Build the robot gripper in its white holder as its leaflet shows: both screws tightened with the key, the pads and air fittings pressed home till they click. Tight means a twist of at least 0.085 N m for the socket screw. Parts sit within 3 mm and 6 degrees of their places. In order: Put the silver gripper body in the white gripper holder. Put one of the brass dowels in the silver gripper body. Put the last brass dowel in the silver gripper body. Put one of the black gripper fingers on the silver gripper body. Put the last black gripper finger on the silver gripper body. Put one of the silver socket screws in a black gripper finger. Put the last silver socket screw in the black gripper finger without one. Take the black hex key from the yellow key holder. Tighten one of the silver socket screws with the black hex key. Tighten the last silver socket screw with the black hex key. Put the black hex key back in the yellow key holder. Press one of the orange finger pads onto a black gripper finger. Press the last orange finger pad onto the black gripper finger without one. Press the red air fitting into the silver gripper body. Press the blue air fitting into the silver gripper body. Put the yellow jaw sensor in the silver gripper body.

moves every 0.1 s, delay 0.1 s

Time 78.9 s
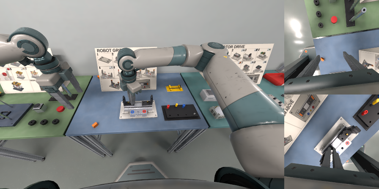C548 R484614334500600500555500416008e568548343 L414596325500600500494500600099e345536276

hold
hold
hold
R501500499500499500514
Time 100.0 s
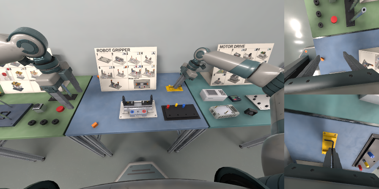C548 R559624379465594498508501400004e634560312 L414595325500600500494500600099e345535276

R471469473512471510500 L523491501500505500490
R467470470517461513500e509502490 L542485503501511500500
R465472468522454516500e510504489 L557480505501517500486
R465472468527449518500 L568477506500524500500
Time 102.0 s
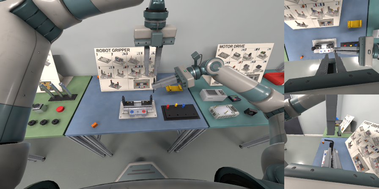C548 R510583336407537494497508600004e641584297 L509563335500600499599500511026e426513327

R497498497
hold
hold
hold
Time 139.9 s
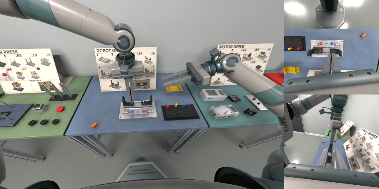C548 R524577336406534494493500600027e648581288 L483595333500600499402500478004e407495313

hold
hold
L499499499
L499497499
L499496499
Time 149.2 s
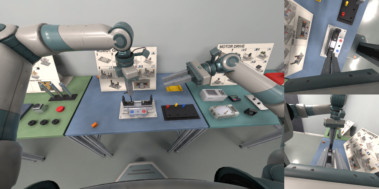C548 R524577336406534494493500600027e648581288 L482594333500600500553500415004e398530325

L500499498500440500500e502486497
L500499498500437500500
L501499498500436500500
L501499499500436500500e504486497
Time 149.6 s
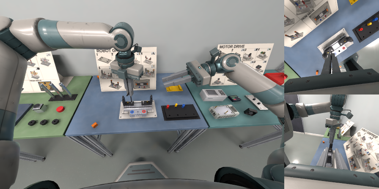C548 R524577336406534494493500600027e648581288 L483594333500600500595500469004e398526323

L501500499500437500500
L500500500500437500500e505484496
L500499499501436500500
L500499500501436500500
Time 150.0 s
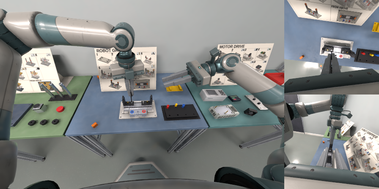C548 R524577336406534494493500600027e648581288 L483594333500600500591500542004e399521322

L500499500500436500500e505483495
L500499500500437500500
L500499500500436500500
L500499500500436500500e506483495
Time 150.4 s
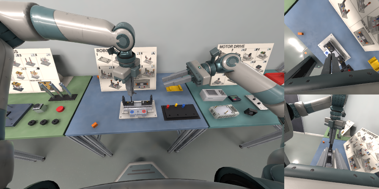C548 R524577336406534494493500600027e648581288 L484594333500600500538500592004e401514320

L499499500500436500500
L498499501500437500500
L498500500500437500500e506482493
L498499501500437500500
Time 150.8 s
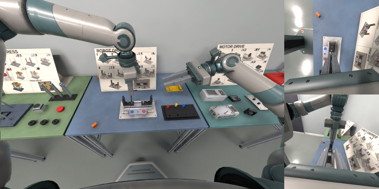C548 R524577336406534494493500600027e648581288 L484594334500600500465500594004e402509319

L498499500500436500500
L498499500500437500500e507481492
L498499499500444500500
L498500499500455500500
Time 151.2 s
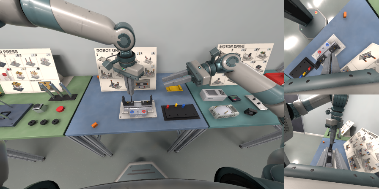C548 R524577336406534494493500600027e648581288 L483594334500600499411500545004e404502316

L499500499500472500500
L499502499500486500500
L499503499
L499505499
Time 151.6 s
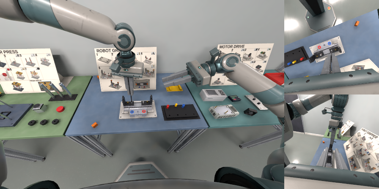C548 R524577336406534494493500600027e648581288 L483595334500600499401500514004e406498314

hold
hold
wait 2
L499500499
L499498499
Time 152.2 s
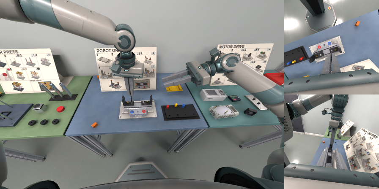C548 R524577336406534494493500600027e648581289 L483595334500600499401500514004e406499314

hold
L499497500
hold
hold
hold
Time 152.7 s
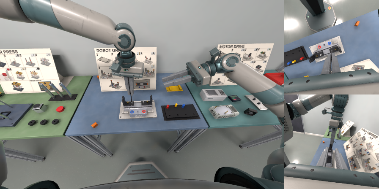C548 R524577336406534494493500600027e648581288 L483595334500600499401500514004e406498314

hold
L499500499
hold
L499501499
L499502499
L499503499e501500500
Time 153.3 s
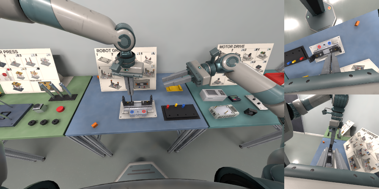C548 R524577336406534494493500600027e648581288 L483595335500600499401500514004e406499314

L499503499
L499502499
hold
hold
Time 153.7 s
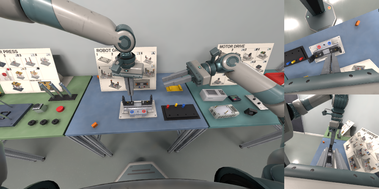C548 R524576336406534494493500600027e648581288 L483596335500600499401500514004e406498314

hold
L500500499501512499500
L500500499501527499500
L500500498500544499500e494517508
L500500498500555500500
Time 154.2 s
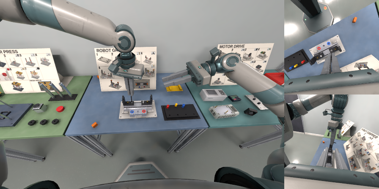C548 R524576336406534494493500600027e648581289 L483596335500600500405500531004e406499315

L501500498500562500500
L501500497500565500500e493522510
L500500497500565499500
L500500497500565499500
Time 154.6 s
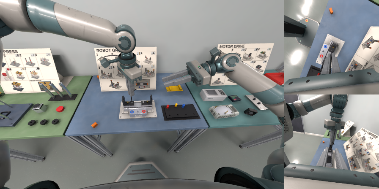C548 R524576336406534494493500600027e648581288 L484596334499600500449500586004e404506318

L499500497500565499500e495521508
L499500497500565500500
L499500497500565500500
L498500497500565500500e496519506
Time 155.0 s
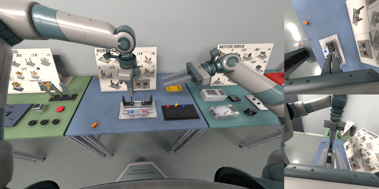C548 R524577336406534494493500600027e648581288 L484596334500600500522500597004e402513320

L498500497500566500500
L497500497500566499500
L497500498500566500500e496518505
L497500498499565500500
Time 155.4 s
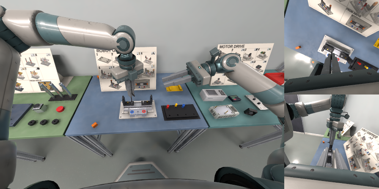C548 R524577336406534494493500600027e648581288 L484596333500600500584500554004e400519322

L497500499500565500500e498515504
L497500499500564500500
L497500499500557500500
L498500499500546500500
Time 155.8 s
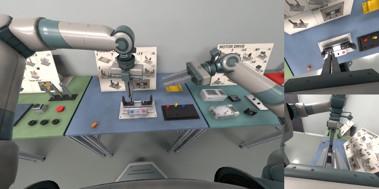C548 R524577336406534494493500600027e648581288 L483596333500600500598500482004e399524323

L498500499500529500500
L499500499500515500500
hold
hold
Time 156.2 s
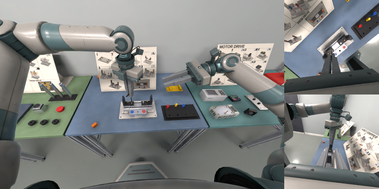C548 R524577336406534494493500600027e648581288 L483596333500600500587500450004e398528324

hold
L499500499500511500500e500500500
L498500499500521500500
L498500499500520500500
L498500499500512500500
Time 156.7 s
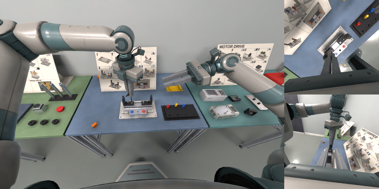C548 R524577336406534494493500600027e648581288 L483596333500600500581500441004e398527324

hold
hold
hold
L499500499500512500500
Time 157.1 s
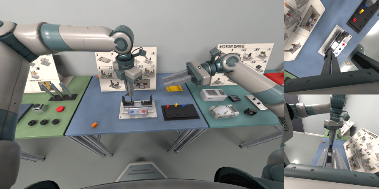C548 R524577336406534494493500600027e648581288 L483596333500600500574500433004e398528324

L498500499500521500500
L498500499500521500500
hold
L499500499
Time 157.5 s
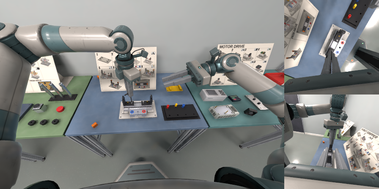C548 R524577336406534494493500600027e648581288 L482596333500600500560500420004e398530324

hold
hold
L499500499500512500500
L499500499500522500500
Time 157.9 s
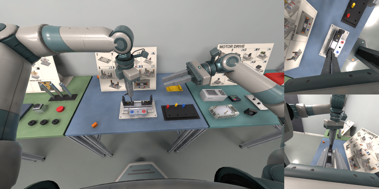C548 R524577336406534494493500600027e648581288 L482596333500600500559500419004e398530325

L499500499500521500500
hold
L499500499
hold
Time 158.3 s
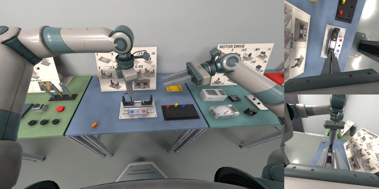C548 R524577336406534494493500600027e648581288 L482596333500600500541500409004e398532325

hold
L499500499500512500500e500500500
L499500500500522500500
L499500500500521500500
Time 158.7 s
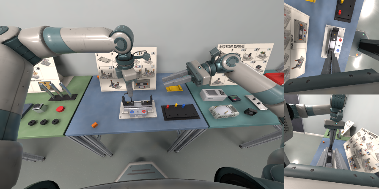C548 R524577336406534494493500600027e648581288 L482596333500600500535500406004e398532325

hold
L499500499500504500500
hold
hold
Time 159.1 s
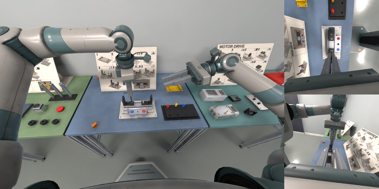C548 R524576336406534494493500600027e648581288 L482596334500600500521500402004e398532325

L499496499500494500500
L499493499500487500500
L499492498500476500500
L499493498500466500500
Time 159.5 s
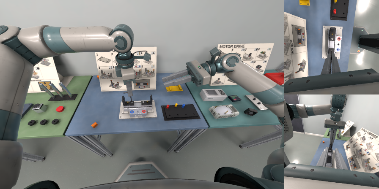C548 R524576336406534494493500600027e648581288 L482595333500600500529500404004e398531325

L500497497501453500500e501489498
L500499498500442500500
L501500498500435500500e502482496
L501500498500432500500
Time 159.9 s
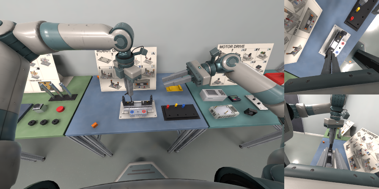C548 R524577336406534494493500600027e648581288 L483594333500600500575500434004e398528324

L501499498500431500500
L501499498501431500500
L501499499500431500500e504484496
L501500499500433500500
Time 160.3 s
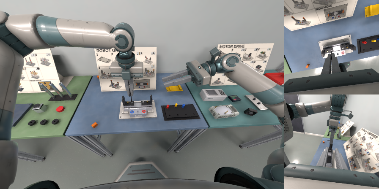C548 R524577336406534494493500600027e648581288 L483594333500600500600500509004e399522323

L501500500500441500500
L500500500500451500500
L500500499500469500500e503492498
L499501499
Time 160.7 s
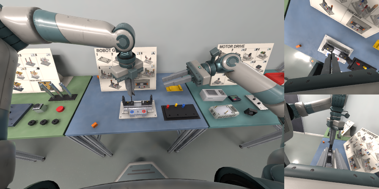C548 R524576336406534494493500600027e648581288 L484595333500600500572500569004e400517321

L499503498
L499505499
L499504499
L499502499500500500500
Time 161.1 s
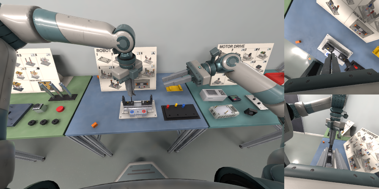C548 R524576336406534494493500600027e648581288 L484596333500600500567500574004e401516321

hold
hold
L499500498500517500500
L498500498500532500500
L498500498500532500500
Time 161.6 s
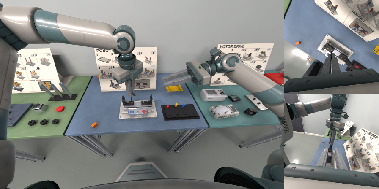C548 R524576336406534494493500600027e648581288 L484596333500600500573500568004e401517321

hold
hold
hold
hold
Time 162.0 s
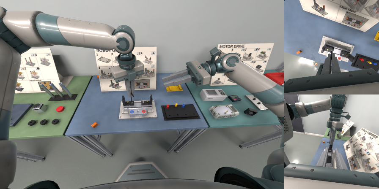C548 R524576336406534494493500600027e648581288 L484596333500600500587500550004e400519322

L499500499500512500500e500502501
L499500499500521500500
L499500498500521500500
hold
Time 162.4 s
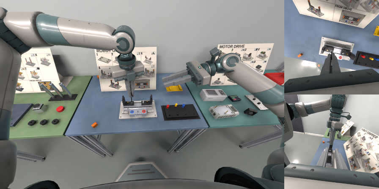C548 R524577336406534494493500600027e648581288 L484596333500600500593500537004e400520322

L499500499
hold
hold
L499500499500512500500
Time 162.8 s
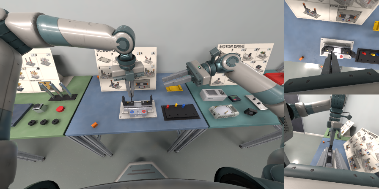C548 R524577336406534494493500600027e648581288 L484596333500600500595500531004e400521323

L498500499500522500500
L498500499500521500500
hold
hold
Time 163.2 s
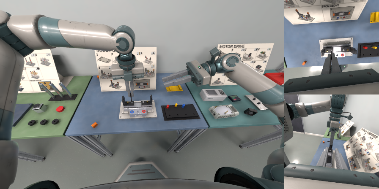C548 R524577336406534494493500600027e648581288 L483596333499600500599501512004e399522323

hold
hold
L499500499500512500500e500502501
L498500499500522500500
L498500499500521500500
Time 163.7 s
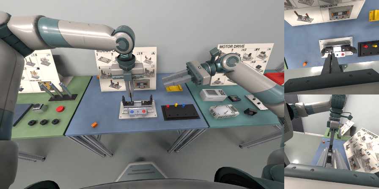C548 R524577336406534494493500600027e648581288 L483596333500600500600500508004e399523323

hold
hold
hold
hold
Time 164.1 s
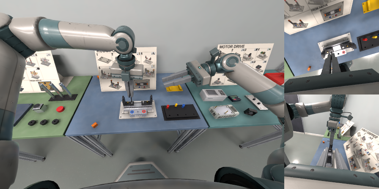C548 R524577336406534494493500600027e648581288 L483596333500600500599500490004e399524323

L499500499500512500500
L498500499500522500500
L498500499500521500500
hold
hold
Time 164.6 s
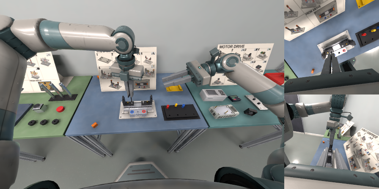C548 R524577336406534494493500600027e648581288 L483596333500600500596500472004e399525324

hold
hold
L499500499500512500500e500500500
L499500499500522500500
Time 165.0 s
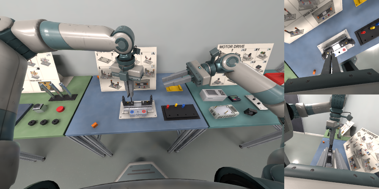C548 R524577336406534494493500600027e648581288 L483596333500600500595500469004e399526324

L499500499500521500500
hold
hold
hold
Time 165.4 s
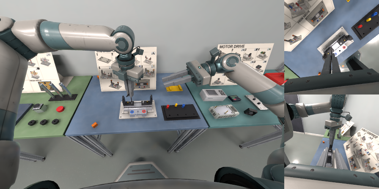C548 R524577336406534494493500600027e648581288 L483596333499600500587500451004e399526324

hold
L498500499500512500500
L498500499500522500500
L498500499500521499500
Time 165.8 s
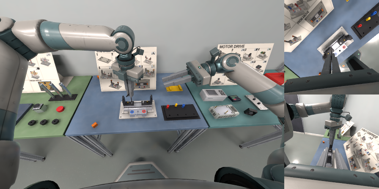C548 R524577336406534494493500600027e648581288 L483596333499600500585501448004e399526324

hold
hold
L499500499500502500500
hold
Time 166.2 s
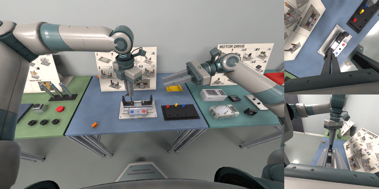C548 R524577336406534494493500600027e648581288 L483596333500600500575500434004e398528324

hold
hold
L499500499500511500500
L499500499500521500500
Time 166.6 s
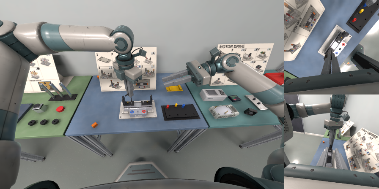C548 R524577336406534494493500600027e648581288 L483596333500600500574500433004e398528324

L499500499500521500500
hold
hold
hold
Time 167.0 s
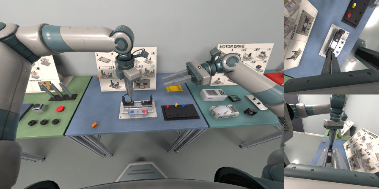C548 R524577336406534494493500600027e648581288 L483596333500600500560500420004e398530324

hold
L499500499500512500500e499500500
L499500500500522500500
L499500500500521500500
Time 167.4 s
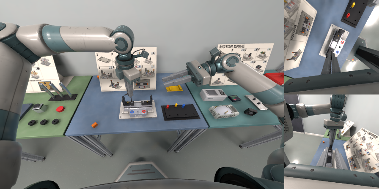C548 R524577336406534494493500600027e648581288 L483596333500600500557500418004e398530324

L499500499
L499500499500505499500
hold
hold
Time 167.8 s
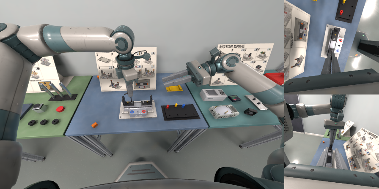C548 R524577336406534494493500600027e648581288 L482596333499600500541500409005e398530325

hold
L499500499500512500500
L499500499500522500500
L499500499500522500500
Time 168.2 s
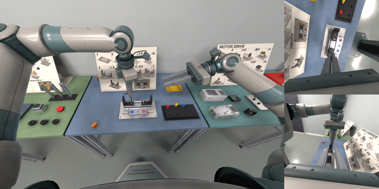C548 R524577336406534494493500600027e648581288 L482596333500600500539500408005e398530325

hold
hold
hold
hold
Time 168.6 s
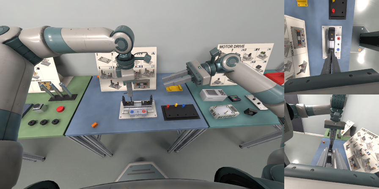C548 R524577336406534494493500600027e648581288 L482596334499600500522500402005e398532325

L499500499500504499500
L499500499500506499500
hold
hold
